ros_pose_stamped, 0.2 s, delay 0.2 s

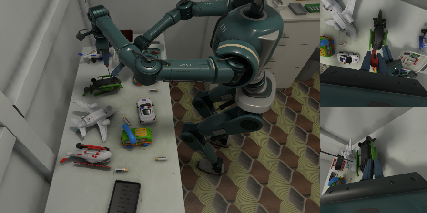R 591 196 826, 45 74 -50, 56 -67 -49, 6. L 573 253 964, 1 5 -100, 45 -89 -4, 17. Base. Camera 77 891 1614, 22 -58 -79, -93 -36 0
right_pose: {position: {x: 0.5909, y: 0.1961, z: 0.8256}, orientation: {x: -0.847, y: -0.183, z: -0.341, w: 0.363}}
right_gripper: {position: 0.0064}
left_pose: {position: {x: 0.5727, y: 0.2526, z: 0.9640}, orientation: {x: -0.972, y: -0.234, z: -0.011, w: 0.023}}
left_gripper: {position: 0.0166}
base: {forward: 0.0000, left: 0.0000, turn_left: 0.000}

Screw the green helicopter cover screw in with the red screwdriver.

right_pose: {position: {x: 0.5905, y: 0.1965, z: 0.8256}, orientation: {x: -0.847, y: -0.183, z: -0.341, w: 0.363}}
right_gripper: {position: 0.0001}
left_pose: {position: {x: 0.5869, y: 0.2378, z: 0.9485}, orientation: {x: -0.970, y: -0.243, z: -0.012, w: 0.019}}
left_gripper: {position: 0.0083}
base: {forward: 0.0000, left: 0.0001, turn_left: 0.000}
